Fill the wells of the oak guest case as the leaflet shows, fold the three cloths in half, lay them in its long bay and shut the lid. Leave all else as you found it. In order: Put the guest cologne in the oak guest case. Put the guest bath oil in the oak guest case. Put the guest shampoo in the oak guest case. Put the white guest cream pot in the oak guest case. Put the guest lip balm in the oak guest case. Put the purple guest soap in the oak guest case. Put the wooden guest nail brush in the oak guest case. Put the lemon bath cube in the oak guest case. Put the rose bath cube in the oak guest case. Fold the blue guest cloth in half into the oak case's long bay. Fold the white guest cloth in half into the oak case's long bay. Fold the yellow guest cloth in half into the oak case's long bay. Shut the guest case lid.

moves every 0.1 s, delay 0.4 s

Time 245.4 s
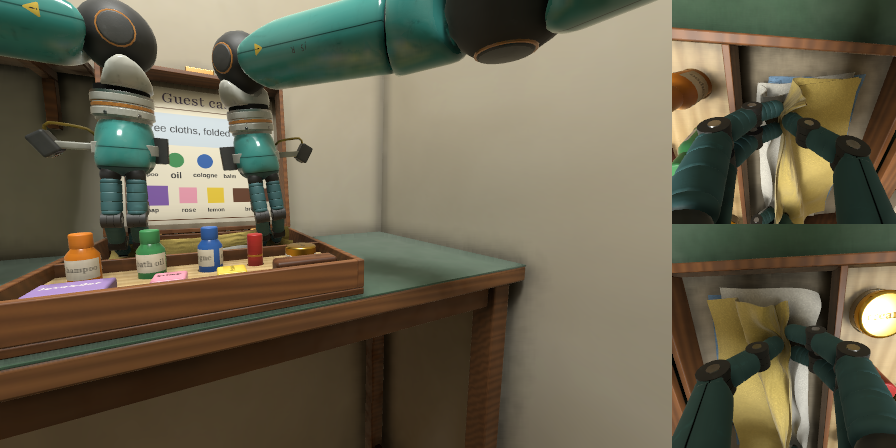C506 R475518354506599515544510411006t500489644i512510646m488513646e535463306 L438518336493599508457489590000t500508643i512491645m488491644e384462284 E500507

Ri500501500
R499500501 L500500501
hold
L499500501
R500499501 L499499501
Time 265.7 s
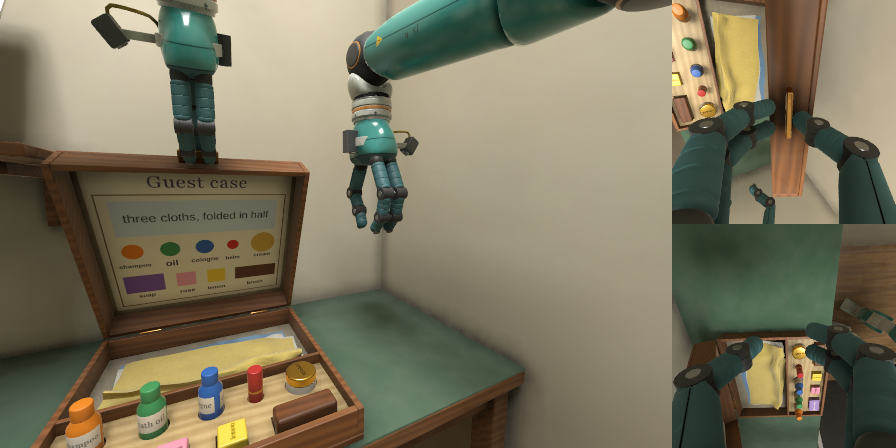C506 R516513356500600500543500410040t500471646i512528647m488528647e548462290 L457488343483589541466455583016t500517646i512484646m488484647e406455281 E500507

L508510484504500502500e497497498
L507510484504500501500e498492497
L507510485504500501500e499495498
L507511485503500502500
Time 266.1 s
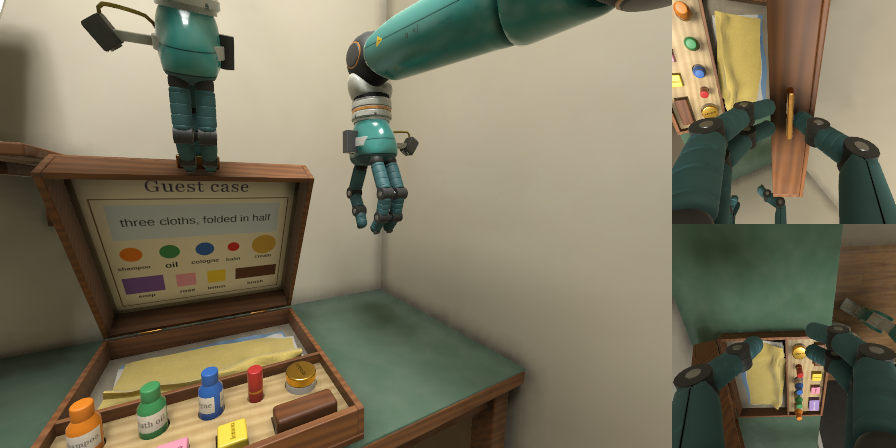C506 R516513356500600500543499410040t500471646i512528647m488528647e548462290 L460490338480587546467450580016t500517646i512484646m488484647e405456280 E500507

L507512486503500502500
L507513486503500501500
L507511487503500501500e503498501
L506511488503500501500e504492500
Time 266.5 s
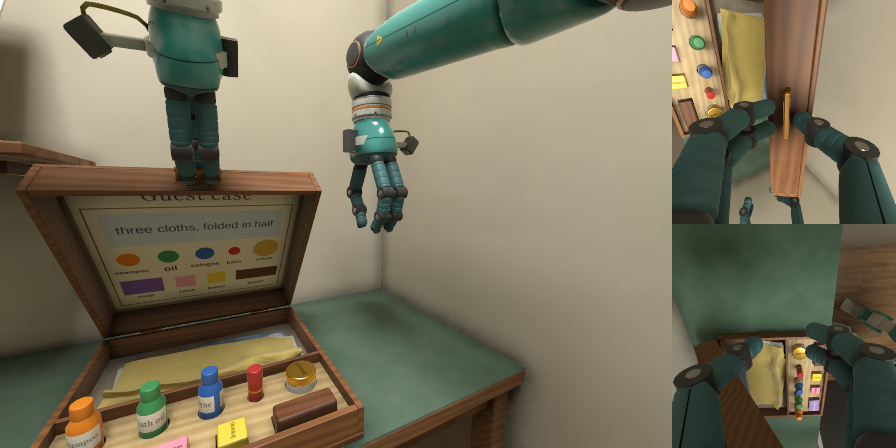C506 R516512356500600500543500410040t500471646i512528647m488528647e548462290 L463495330478583552468444576016t500517646i512484646m488484647e404455279 E500507

L505510489503500501500e503494500
L504510491502500501500
L504507493
L503506494501500501500
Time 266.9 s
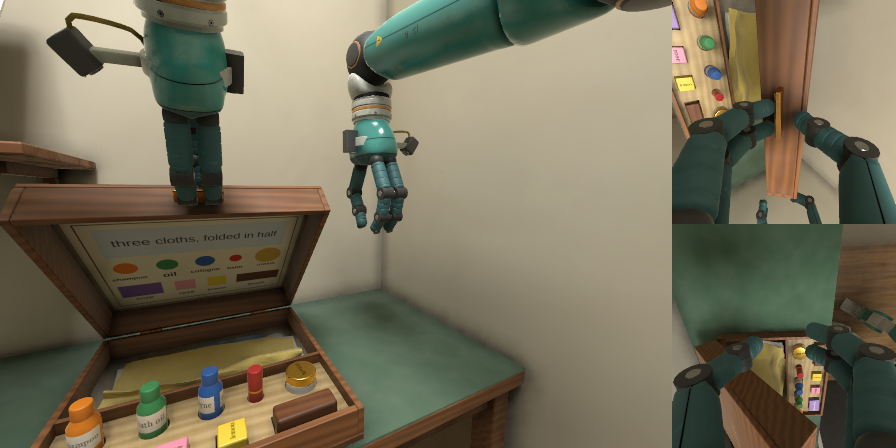C506 R516512356500600500543500410040t500471646i512528647m488528647e548462290 L466500324477579556469439573016t500517646i512484646m488484647e406454280 E500507

L501503497
L500501499
Li500501500
hold
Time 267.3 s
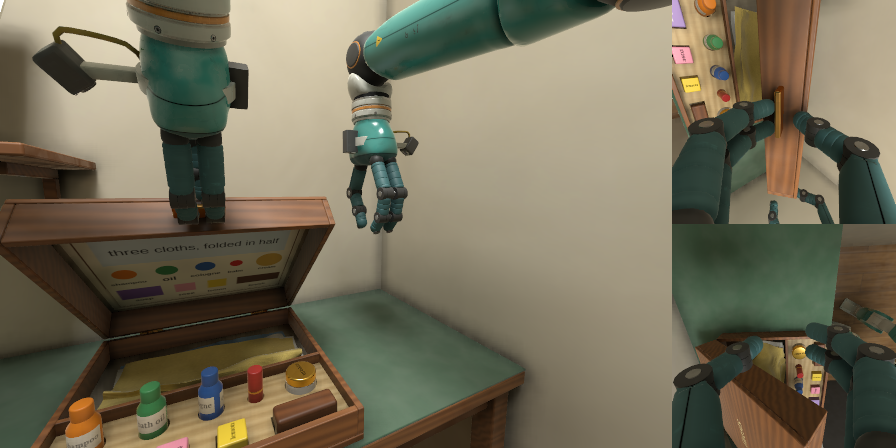C506 R516513356500600500543499410040t500471646i512528647m488528647e548462290 L468504321476578558470437572017t500517646i512483646m488484647e407454281 E500507

Lt500504500i500496500m500496500
Lt500512500i500486500m500487500
L501500500500499500500t500521500i500475499m500480500
Lt500528500i500474500m500474500
Lt500526500i500475500m500470499
L500500500i500485500m500474498
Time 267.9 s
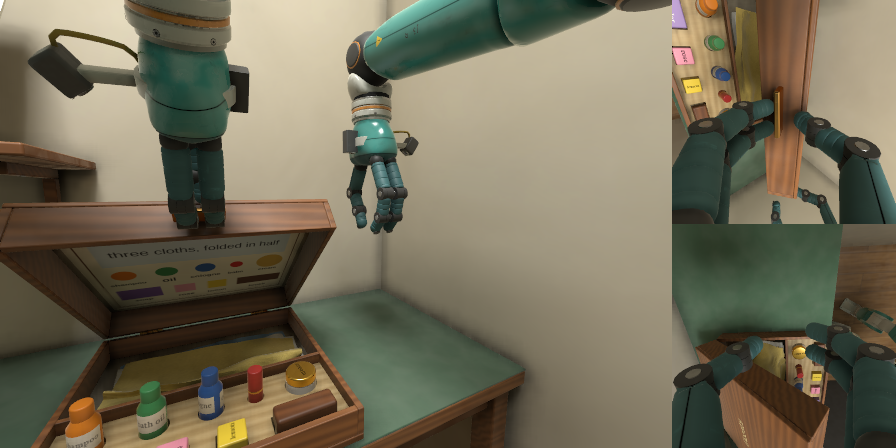C506 R516513356500600500543499410040t500471646i512528647m488528647e548462290 L468504321476577558470437572024t500521646i512479647m488480647e407455281 E500507

hold
L500501499t500502499i500498499m500498499
L501503499m500505501
hold
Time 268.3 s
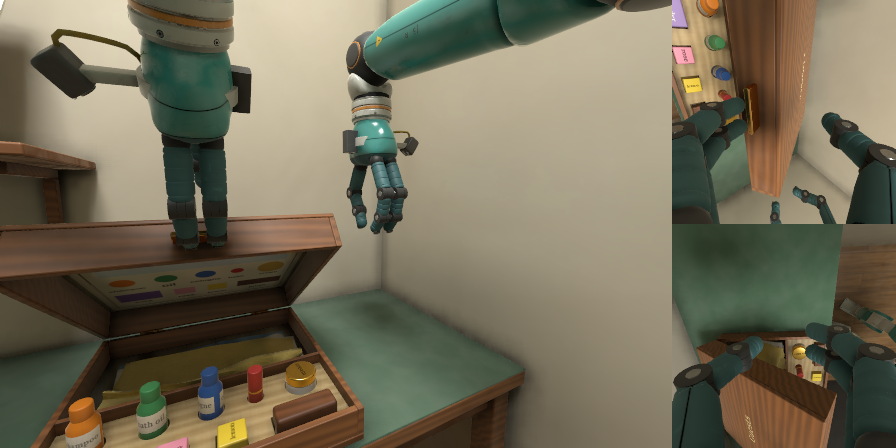C506 R516513356500600500543499410040t500471646i512528647m488528647e548462290 L468504321475577558470437571080t500549646i512452647m488451647e408455281 E500507

L500502500499500500500m500504501
L500503500i500502501
L500503500i500503501m500503500
L501503500500501499500
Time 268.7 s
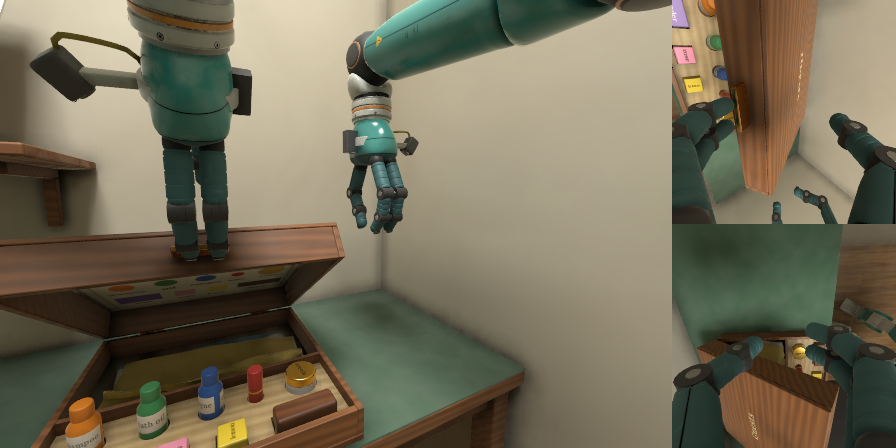C506 R516513356500600500543499410040t500471646i512528647m488528647e548462290 L468505320475577558470437571090t500552645i512445646m488445646e408455282 E500507

L500503500m500503500
L500503500i500503500
L501504499499500500500i500503500m500502500
L501505499
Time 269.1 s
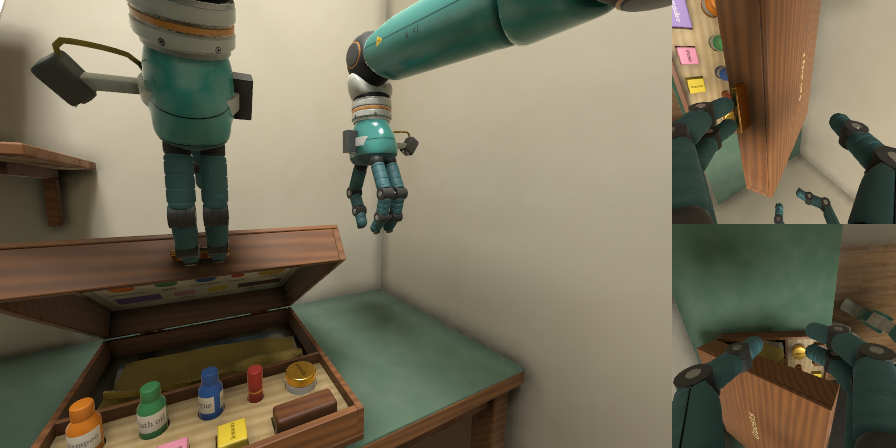C506 R516513356500600500543500410040t500471646i512528647m488528647e548462290 L468506320476578557470438572089t500553645i512446646m488447646e408456282 E500507

L501505499499501500500i500503501
L501505499
L501505499
L501505499499500500500m500499500
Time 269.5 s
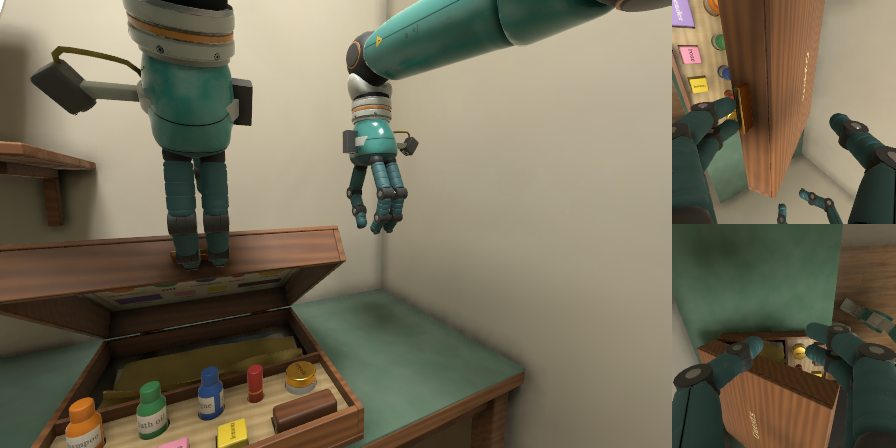C506 R516513356500600500543499410040t500471646i512528647m488528647e548462290 L469507319477579557470439573088t500553645i512448646m488448646e408457282 E500507

L501505498
L501506498499501499500i500501500
L501506499
L501506499
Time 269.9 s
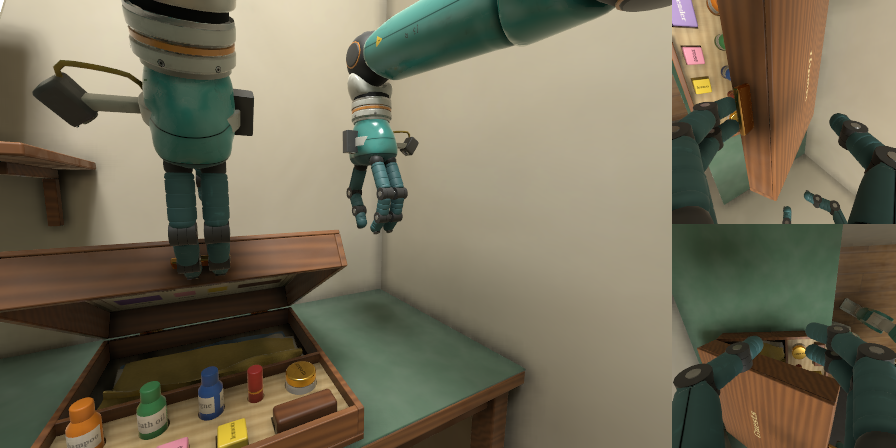C506 R516513356500600500543499410040t500471646i512528647m488528647e548462290 L469510319477579556470439574087t500553645i512449647m488449646e408458282 E500507

L502506499499501500500
L501506499
L501506499
L501508497i500501499
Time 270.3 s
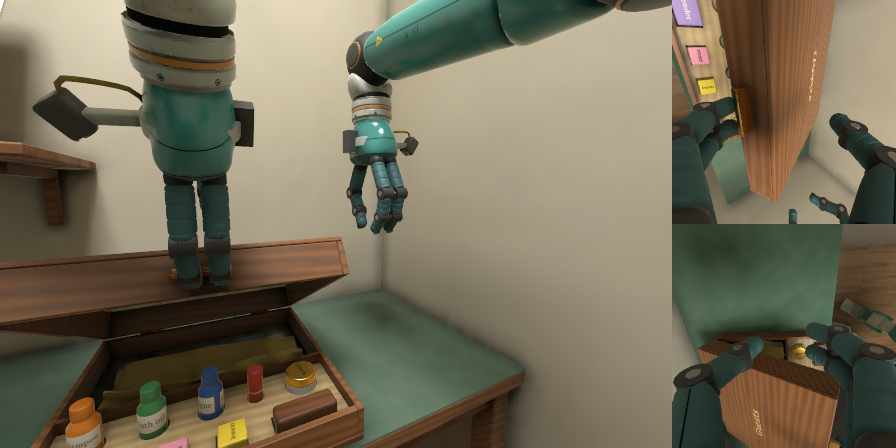C506 R516513356500600500543499410040t500471646i512528647m488528647e548462290 L470512318478580556470440575087t500553645i512449647m488448646e408459282 E500507

L502509496500501500500
L502509496
L502508497i500501500
L502508497499501500500i500500501
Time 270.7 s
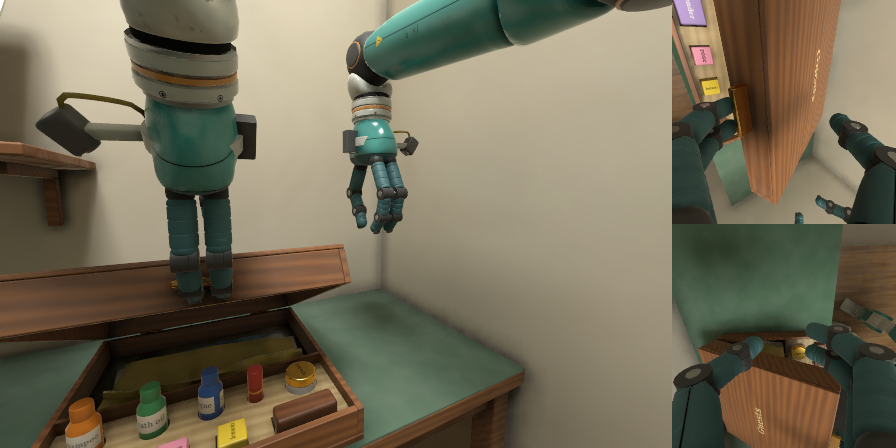C506 R516513356500600500543499410040t500471646i512528647m488528647e548462290 L470515318479581555471441575087t500553645i512449647m488448646e408461283 E500507

L502509496
L502509496500501500500
L502509497
L502508498i500502500
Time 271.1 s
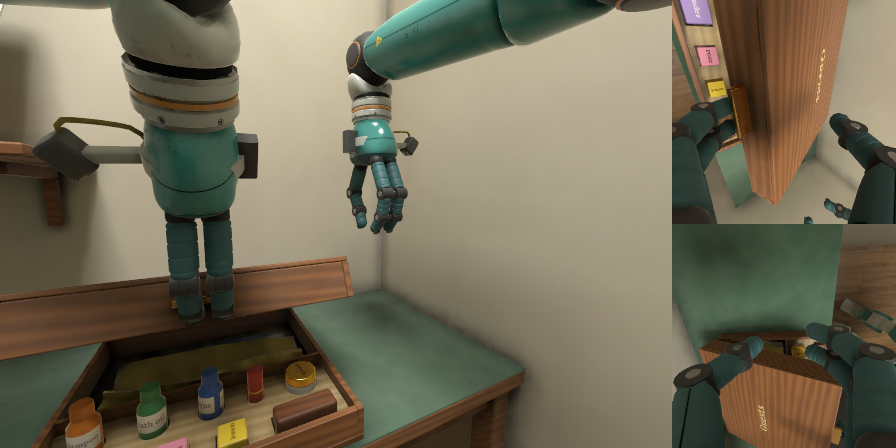C506 R516513356500600500543499410040t500471646i512528647m488528647e548462290 L471519316479581555472441576087t500553645i512448646m488448646e409463283 E500507

L502509497500501500500
L502509497
L502509497e501502501
L501509498
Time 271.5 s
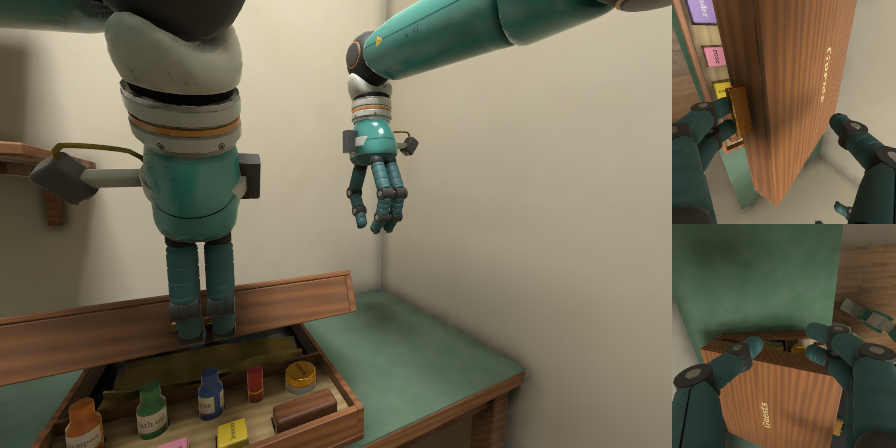C506 R516513356500600500543499410040t500471646i512528647m488528647e548462290 L472523314480581555473441576088t500553645i512447647m488447646e409465284 E500507

L501509498500501500500i500503499
L501509498
L501509498
L501509498i500502500
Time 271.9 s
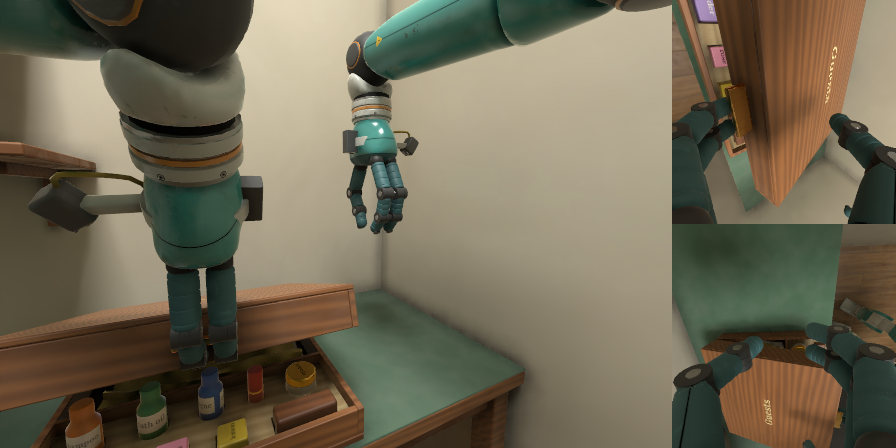C506 R516513356500600500543500410040t500471646i512528647m488528647e548462290 L473527313481581556474441576088t500553645i512447647m488447646e410467285 E500507

L501509498
L501509498i500502501
L501509498500501500500
L501509498
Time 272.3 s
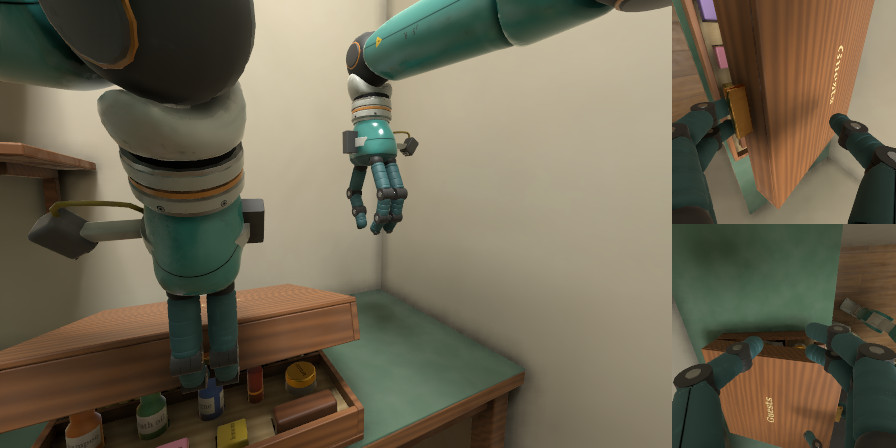C506 R516513356500600499543499410040t500471646i512528647m488528647e548462290 L473531312481581556474441577088t500553645i512448646m488447646e411470285 E500507

L501508498
L501508499
L501508499
L501507499
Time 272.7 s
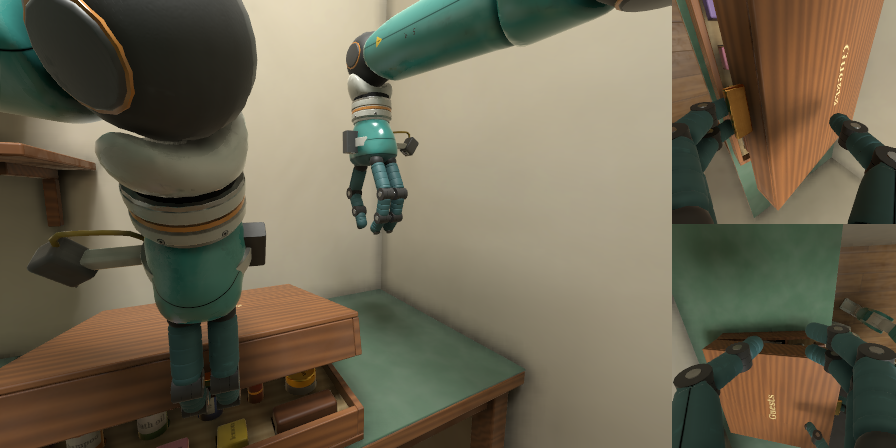C506 R516513356500600500543499410040t500471646i512528647m488528647e548462290 L474535311482581556475441577088t500553645i512447646m488447646e411472286 E500507

L500506499
L500505500
L501505500
L501505499i500503501
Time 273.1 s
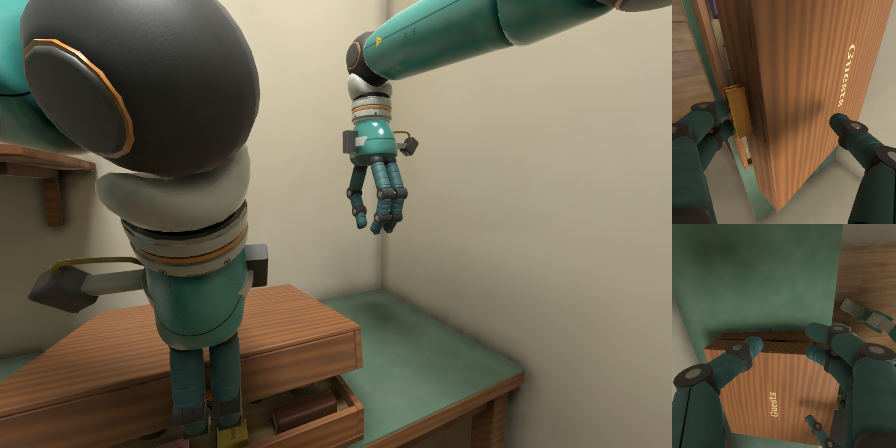C506 R516513356500600500543499410040t500471646i512528647m488528647e548462290 L474539310482581556475441577088t500553645i512448646m488447646e412476286 E500507

L500505499
L500504500
L500503500
L500503500
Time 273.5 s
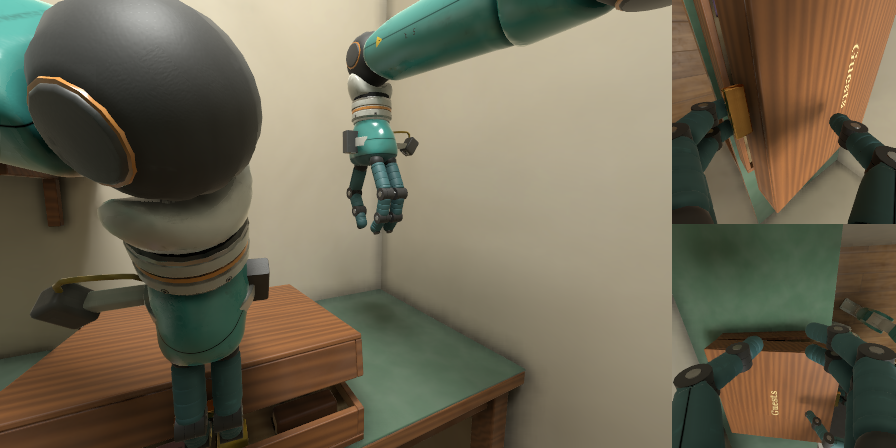C506 R516513356500600500543499410040t500471646i512528647m488528647e548462290 L474541310482581556475441577088t500553645i512448646m488447646e412477286 E500507

L500503500
Li500503500
hold
L500500500
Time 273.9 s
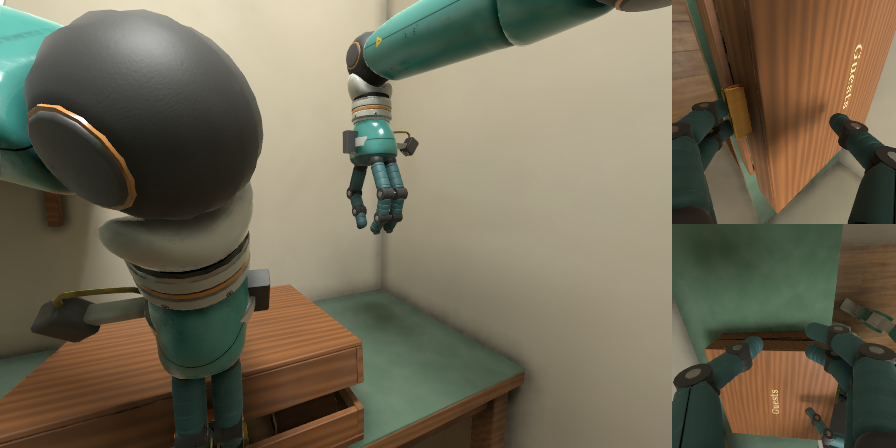C506 R516513356500600500543499410040t500471646i512528647m488528647e548462290 L475543310482581556475441577088t500553645i512448647m488447646e413478286 E500507

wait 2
L499502500500501500500
L499504499
L499505499
L500505500i500502499
L500505500e501499501
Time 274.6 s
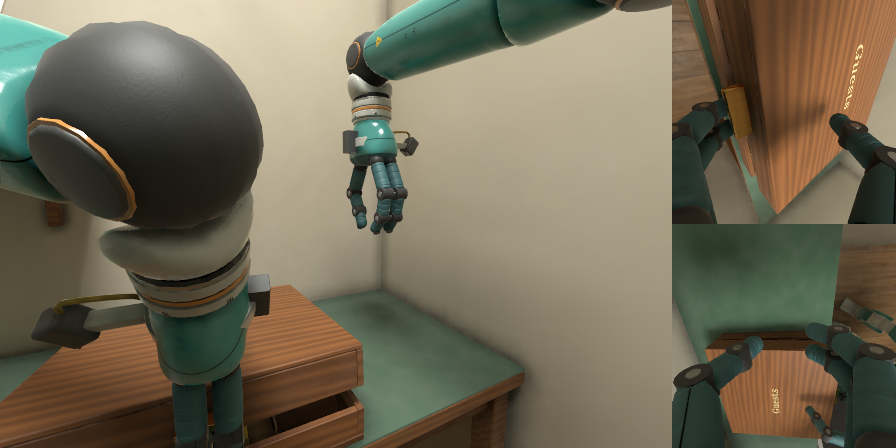C506 R516513356500600500543499410040t500471646i512528647m488528647e548462290 L475543310482581556475441577088t500553645i512448647m488447646e413479286 E500507

L500505500
L500505500i500502500
L500505500
L501505500
